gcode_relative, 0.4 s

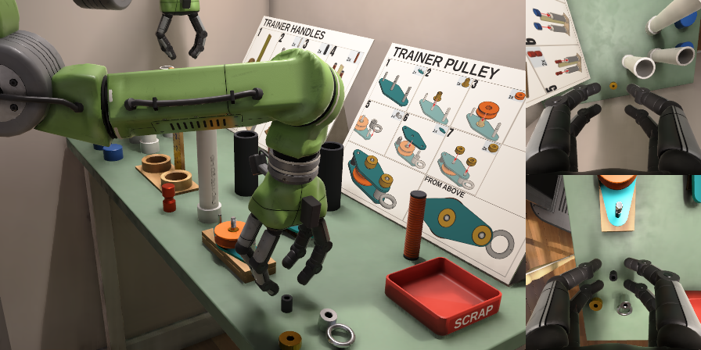R 420 -180 50, -6 11 -99, 91 42 -1, 31, tips 18 -24 147, 18 23 147, -18 23 147, -18 -23 146. L 286 592 193, 1 -4 -100, -98 -20 0, 36, tips 18 26 147, 18 -26 147, -18 -26 147, -18 26 147. Base. Camera 325 -807 455, 10 92 -39, 99 -11 0

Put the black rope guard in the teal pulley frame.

T1 G91 G1 X-0.5 Y-0.1 Z-23.2 A0.0 B0.0 C0.0 S31.5
T2 G91 G1 X0.0 Y0.0 Z0.0 A0.0 B0.0 C0.0 S36.0
